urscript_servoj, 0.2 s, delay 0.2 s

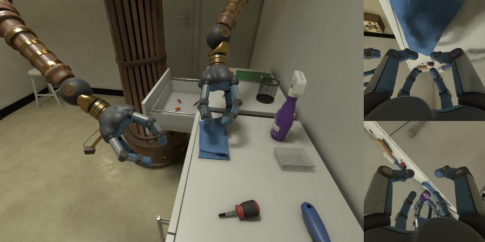R joints 63 82 -126 85 37 7 -55, 829 -369 844, 71 48 -52, -61 78 -12, 77, tips 0 -49 179, 49 0 179, 0 48 179, -48 0 179. L joints 8 91 -124 77 56 -28 19, 864 -149 886, 53 -38 -76, -2 89 -46, 50, tips 0 35 179, 35 0 179, 0 -35 179, -35 0 179. Torso joints 353. Camera 1188 -504 1223, -67 45 -59, 56 83 -1
servoj([1.0921, 1.4335, -2.2022, 1.4891, 0.6505, 0.1296, -0.9675]) # right
rq_move(154) # right
set_thumb([0.000, -0.049, 0.179]) # right
set_index([0.049, 0.000, 0.179]) # right
set_middle([0.000, 0.048, 0.179]) # right
set_ring([-0.048, 0.000, 0.179]) # right
servoj([0.1351, 1.5953, -2.1588, 1.3427, 0.9747, -0.4851, 0.3357]) # left
rq_move(190) # left
set_thumb([0.000, 0.035, 0.179]) # left
set_index([0.035, 0.000, 0.179]) # left
set_middle([0.000, -0.035, 0.179]) # left
set_ring([-0.035, 0.000, 0.179]) # left
set_torso([0.353])

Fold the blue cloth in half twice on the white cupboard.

servoj([1.1404, 1.3804, -2.1651, 1.5236, 0.4798, 0.0991, -1.1632]) # right
set_thumb([0.000, -0.048, 0.179]) # right
set_index([0.048, 0.000, 0.179]) # right
servoj([0.0661, 1.5649, -2.1722, 1.2158, 1.1126, -0.4798, 0.2221]) # left
set_thumb([0.000, 0.036, 0.179]) # left
set_index([0.036, 0.000, 0.179]) # left
